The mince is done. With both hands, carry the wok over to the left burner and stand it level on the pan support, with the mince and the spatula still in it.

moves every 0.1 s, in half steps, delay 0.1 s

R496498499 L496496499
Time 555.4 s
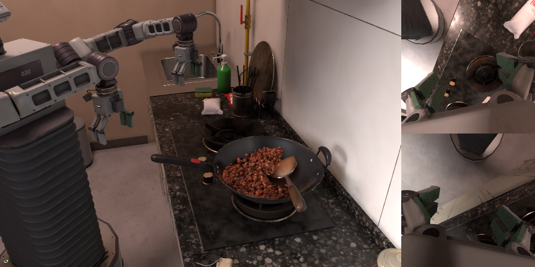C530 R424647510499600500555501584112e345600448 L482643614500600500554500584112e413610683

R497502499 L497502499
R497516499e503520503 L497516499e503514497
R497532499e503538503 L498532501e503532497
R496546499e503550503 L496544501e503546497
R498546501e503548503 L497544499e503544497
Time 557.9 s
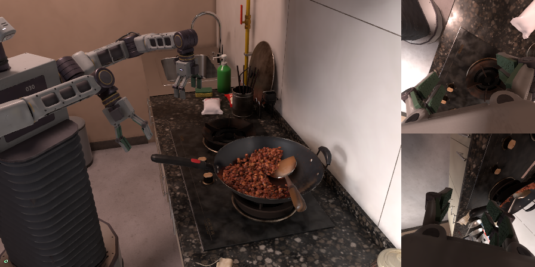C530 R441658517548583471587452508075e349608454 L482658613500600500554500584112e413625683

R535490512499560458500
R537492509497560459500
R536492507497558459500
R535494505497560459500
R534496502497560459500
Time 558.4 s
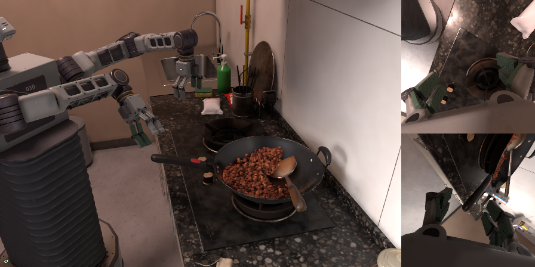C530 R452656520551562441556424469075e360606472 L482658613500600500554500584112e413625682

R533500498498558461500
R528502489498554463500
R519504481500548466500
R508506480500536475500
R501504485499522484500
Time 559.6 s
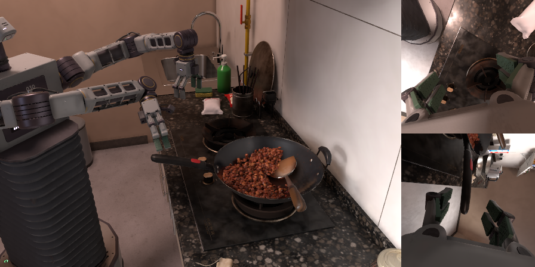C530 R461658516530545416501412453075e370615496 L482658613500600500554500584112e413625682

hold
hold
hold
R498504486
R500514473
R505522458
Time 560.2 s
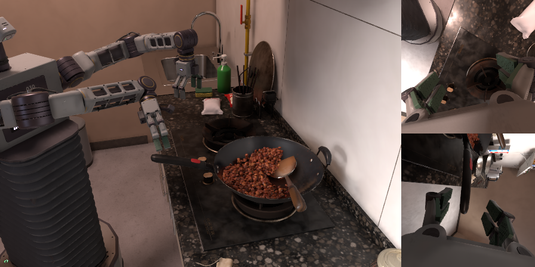C530 R460658515530545416501412453075e370615495 L482658614500600500554500584112e413625682

R507526451
R506526448
R505524450500498500500
R503516463
R502510474
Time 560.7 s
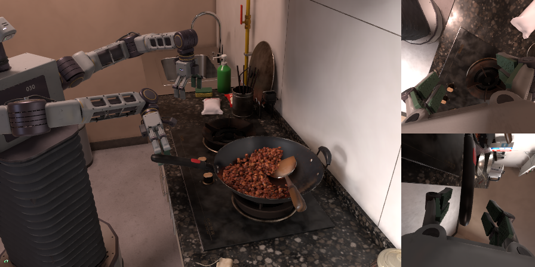C530 R463665503530545416501412453075e369618488 L482658613500600500554500584112e413625682

L496496501
hold
hold
R496496499
R496496499500500500460 L499496496499500498460
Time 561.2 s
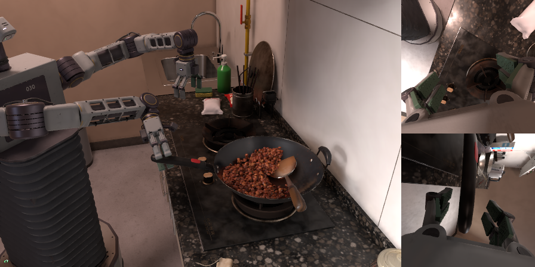C530 R463667500531545416501412453075e369618486 L482658614500600500554500584112e413625683

R497496499500500500460 L507494489499500496460
R497496499500500500460 L517490480500502494460
R497498499500500500460 L533486464498502488462
R497498497500500500460 L545482450496502482500
R498492488499498496490 L552480441497504478500
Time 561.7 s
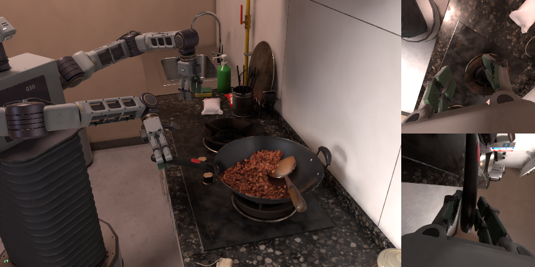C530 R463668500531545416503412453034e369618486 L486657609505600499555498583063e415622680

R499490477500496494490 L556480438497504478500
R500490460500492494490 L558480437495504478500e528458457
R503492444500486494500 L558480437495504478500
R506492429502482493500 L559478437496504476500
R510490421501480491500 L559480437496504476500
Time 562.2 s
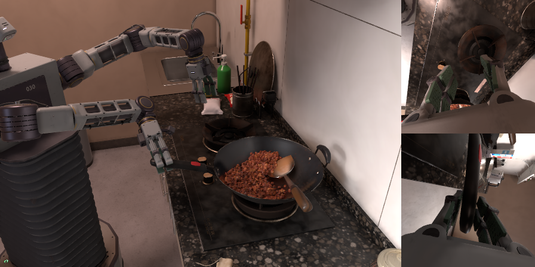C530 R464668493538545419509411454033e365616478 L502652594523597496557490582062e422612670

R515490417501478491500 L560480439495502477500e524474452
R520492418501478491500 L559482441495502477500e522474451
R522490419501478491500 L559482441495504477500
R527490422501478491500 L560484439496504476500
R532490424503480491500 L561484440496504476500
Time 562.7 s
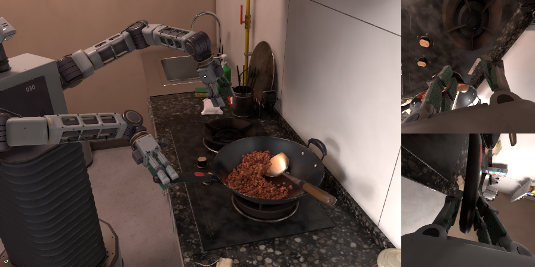C530 R469668472557546432521412458033e354612459 L519648577541591492556481580062e428605658

R535492426504480492500 L563486440495504477500e523486440
R538492429504478492500 L563486440495504477500
R541492430503478491500 L563486440496504476500
R546490433503478491500 L563488442496504476500
R549490436504478492500 L564492444495504477500
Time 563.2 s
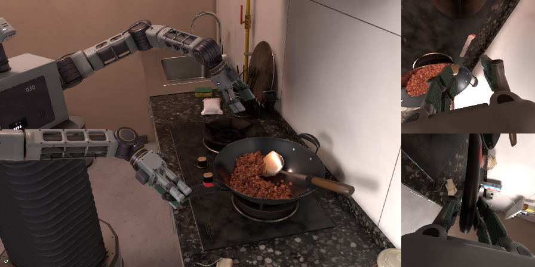C530 R479668452572546448531412464033e346614448 L536646561558580488555473579062e434602643

R552492441504478494500 L564494446495504477500e521506428
R554494445506480494500 L565496447497504478500e516508426
R548492453504482492500 L556498452498504480500e516514427
R544492461504486492500 L550504461496502480500
R538492469504488494500 L545504469496502482500
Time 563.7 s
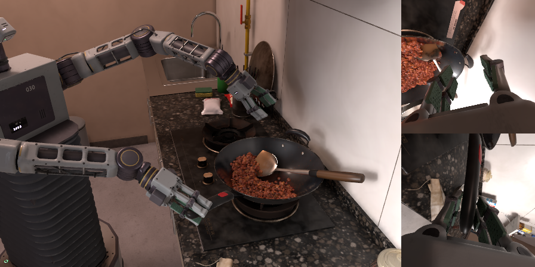C530 R493668437583546468539412473033e347618448 L554646547571568483552465578062e438604626

R532490475504492494500 L537506478498502486500
R526490483506496494500 L529508484498502488500
R522490484506498494500 L524510488497502490500
R522490484506498492500 L520512491497502490500
R518490486506498494500 L517512494499500490500
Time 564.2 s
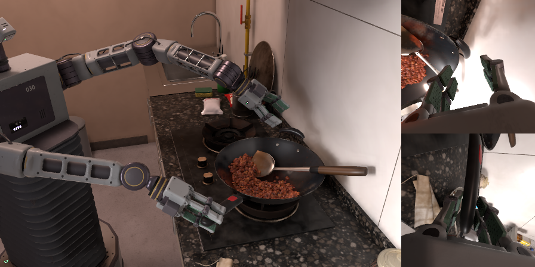C530 R502667430586547479542412478033e352623454 L564649540578559480549461578062e440609617

R513494487506500494500 L512510498
L504504499499500496500
L496498501
hold
hold
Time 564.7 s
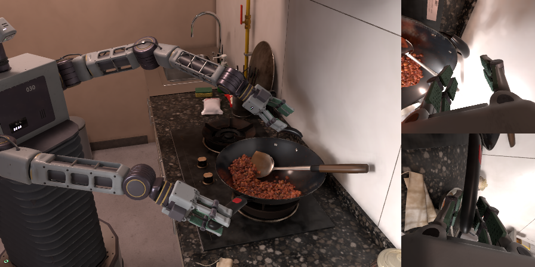C530 R506667428587546483543412480033e356629457 L568652539581555480547460578062e441612614

hold
hold
L491494499
L489492499
hold
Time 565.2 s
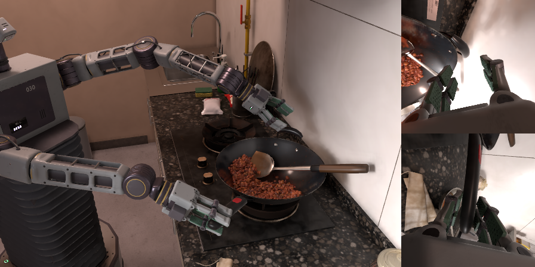C530 R506667428587546483542412480033e356629457 L567652539581555479547460578062e441612615

L494494502
hold
hold
L504504501
L516514503
L526526502
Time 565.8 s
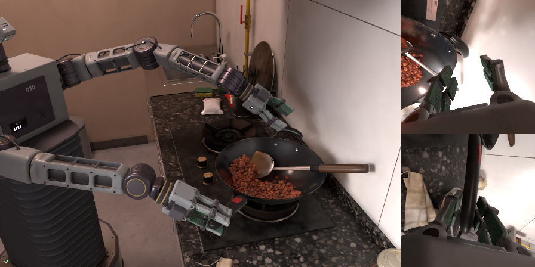C530 R506667428587546483542412480033e356629458 L569653540581555480547460578062e441612614

L530532503497500499500
L528534503
L527532504
L518524503
L507516502
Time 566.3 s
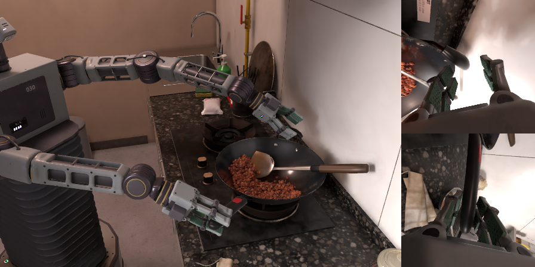C530 R506667428587546483542412480033e356629458 L578662540581555479547461579062e442622603

L497506505
L490498503
hold
hold
hold
hold
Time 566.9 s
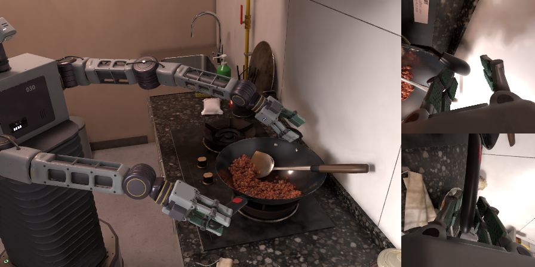C530 R506667428587546483542412480033e356629458 L579664541581555479547460579062e441627598

L488494502500502500460
L488494502500502500460
L489494504499500498460
L489494504499498498460
L489494504500500500466
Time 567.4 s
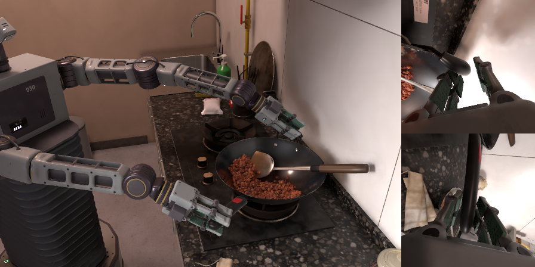C530 R506667428587546483542412480033e356629458 L579665540581555478548460578026e441626598

hold
L492492507
hold
hold
R491486499 L492486507
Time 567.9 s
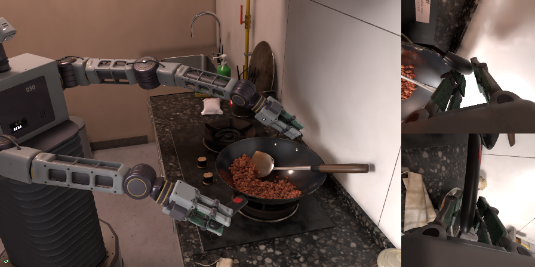C530 R506667428587545483542411480033e356629458 L579665540580556478549461578023e441627598

R491478499 L492478507
R491466499 L490466507
R491454499 L490450507
R487446500 L488440508
R485442500 L485438507
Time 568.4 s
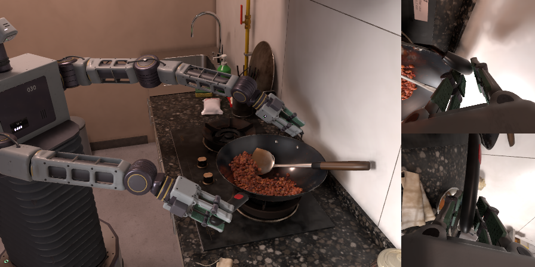C530 R507663428587546483543412480033e356627457 L580661540580556478549461578023e441625599

R487450500 L485448507
R489460499 L489458506
R491478499
L491482505
hold
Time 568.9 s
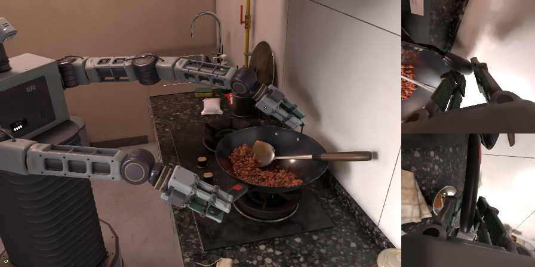C530 R506656428587546483543412480033e355624457 L579654540580556478549461578023e441622598

L488484508
hold
hold
R487484506 L486482515
R485484518 L483482525e504490520
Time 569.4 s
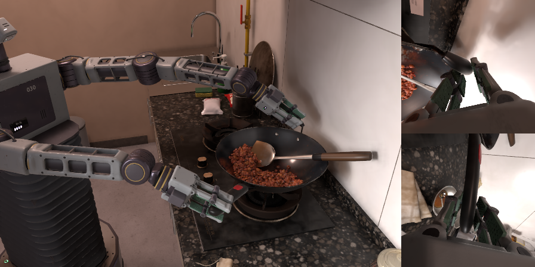C530 R506656429587546483542412480033e355623457 L579654541580556478549461578023e441621600

R480480536e497478497 L478480543e507478546
R474480550e492466496 L474480557e506476563
R470480564e490460495 L470478571e503478575
R466484570e488464495 L468480576e499482576
R464488577508502498500e491468497 L464484583e495486582
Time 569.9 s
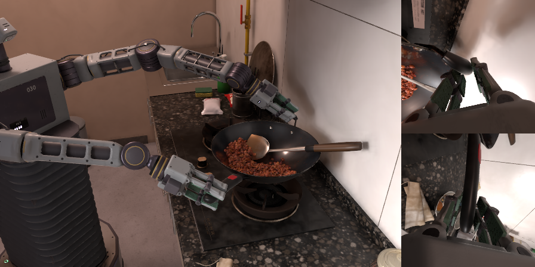C530 R503655440587545482542411480033e351614454 L575652553580556478549461578023e442615617

R461490580 L463488586e487490584
R460490584 L461486588499496498500e484494581
R461492586 L462486590e478500581
R463492586 L464486591e478512576
R464492585 L466488589e476526575
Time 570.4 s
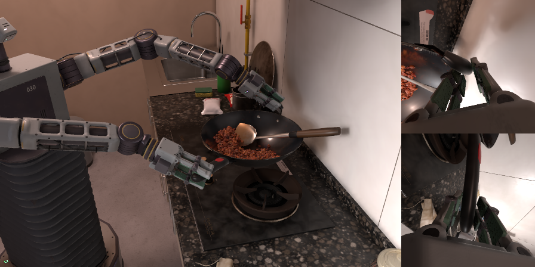C530 R494654462587545481541411480033e346605452 L566652575580556478549461578023e437611643

R469492586 L468486590
R471490587 L473486591
R474488590508500498500 L476484594499496496500
R478490589 L480484593
R481490590e526504529 L482484594
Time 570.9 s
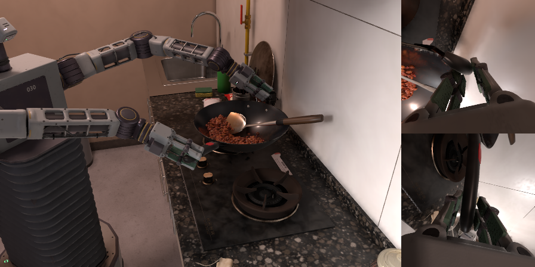C530 R488654486587545482542411481033e347603454 L559652599580556479548460578023e428618664

R482492588e528502533 L483486592
R482490588e528502535 L483484592
R481492590e529506537 L482484594
R480494586e529508537 L481486590
R478498583e529510539 L480492586
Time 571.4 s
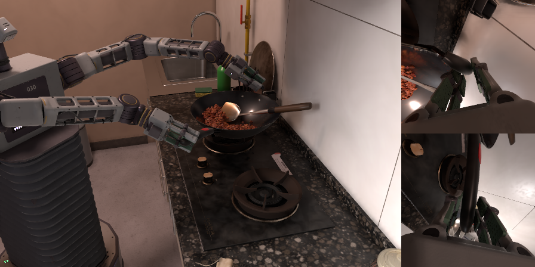C530 R485655510587545482542411481033e353601463 L556653624580556479548460578023e418624677

R478504574e526512534 L481498578
R476514569e525518532 L480508569
R481524550e523524526 L484516554
R484534535e521530519 L485526538
R490534516e516530512 L491528518
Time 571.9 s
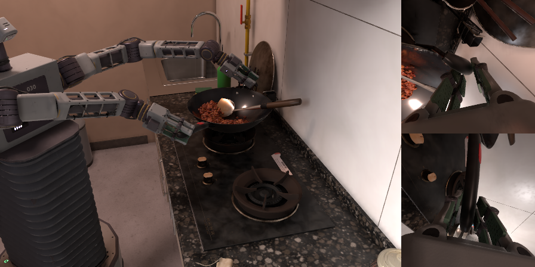C530 R481660528587545482542411481033e359602472 L552658642580556479548460578023e410631685

R492528502e513526506 L494524506
R494518496e509524501 L496514499
R494508496e509522501 L494504500
R493502498e507516502
Re505512503
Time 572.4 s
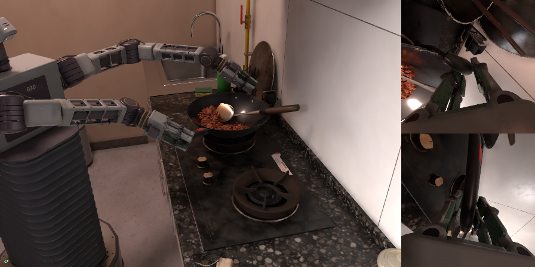C530 R480667530588545483542411480033e361607473 L551664643581555479547460578023e408633687

hold
hold
hold
R497498499508502498532 L499504503498498501525
hold
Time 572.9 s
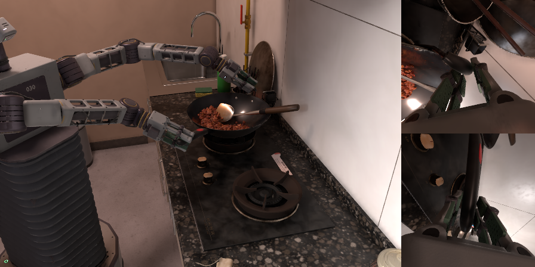C530 R480668530588545483542411480033e361607473 L551664643581555479547460578023e408633687

hold
hold
hold
hold
hold
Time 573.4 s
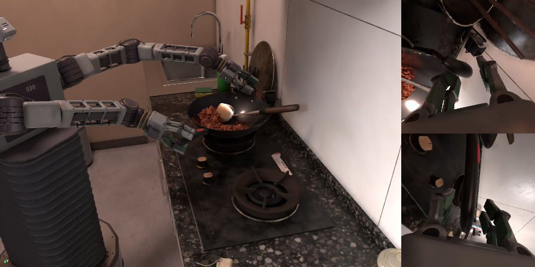C530 R480668530588545483541411477065e361608472 L551665644581555480547461579047e408633687

hold
R496496499 L495494497
R486492502 L489486497
R473484507 L480474496
R454474513 L467456496
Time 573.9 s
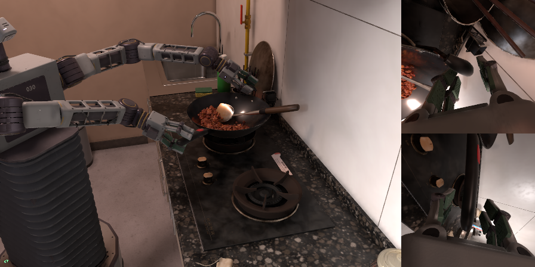C530 R479667530588545483541412477065e361607472 L550664643581555479547461579047e408633687

R438468518 L454444494
R428466519e482466489 L445440493
R422466519 L441442492
R421468517 L438444491
R421472515 L436448489e473526513
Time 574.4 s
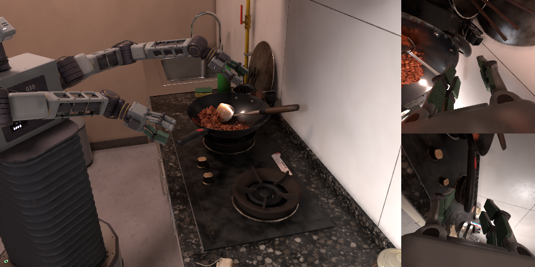C530 R461660535588544484540411477065e356600468 L538651642581555480547461579048e400637691

R421474511 L434452490
R425478509 L438460491
R441484506 L449472493
R459490505 L465480495500500500500
R481494500 L482488497
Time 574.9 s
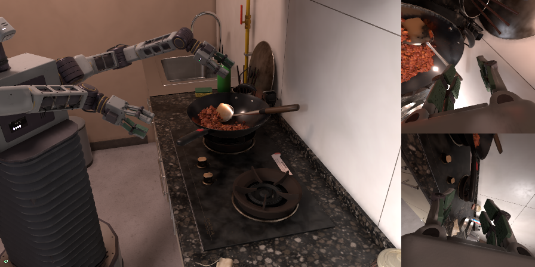C530 R444655537588544484540411477065e350594463 L523641639581555480546461579048e393643695

hold
hold
hold
hold
hold
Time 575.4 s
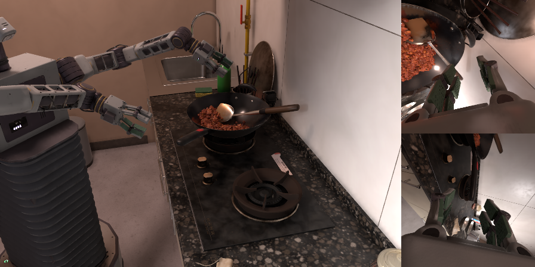C530 R443654537588545483541411477065e349593463 L522641639581555480546461579048e392644695

hold
hold
hold
hold
hold
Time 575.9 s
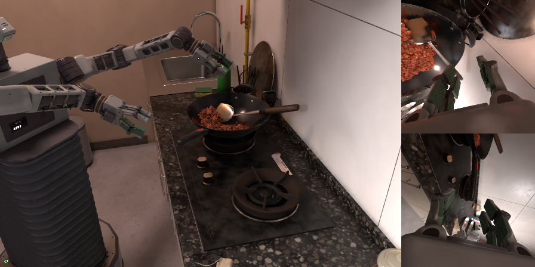C530 R443654537588545483541411477065e349593463 L522641639581555480546461579048e392644695

done
